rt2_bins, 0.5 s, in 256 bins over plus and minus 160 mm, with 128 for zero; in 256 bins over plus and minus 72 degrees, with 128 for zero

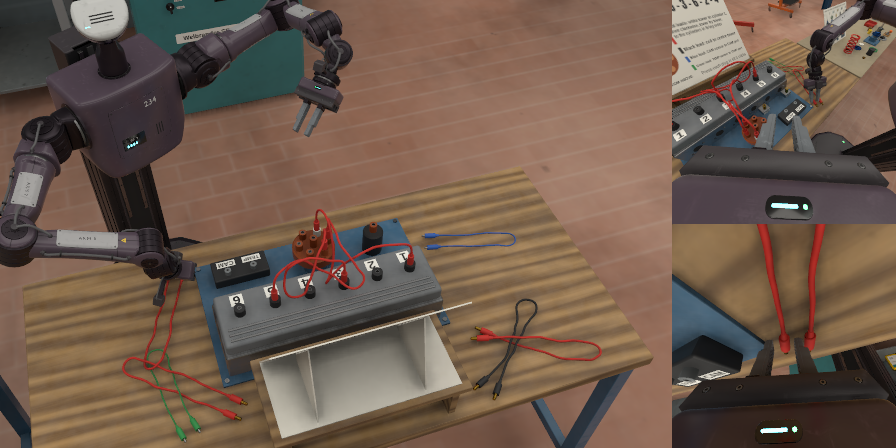R 373 -100 15, -32 39 -86, -78 -63 0, 29. L 457 270 363, 22 -79 -57, -96 -27 0, 23. Base. Camera 1505 -617 1590, -47 45 -76, 69 73 1

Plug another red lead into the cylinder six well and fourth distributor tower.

0 128 128 123 128 128 128 188 128 128 128 128 128 128 203 128 128 128
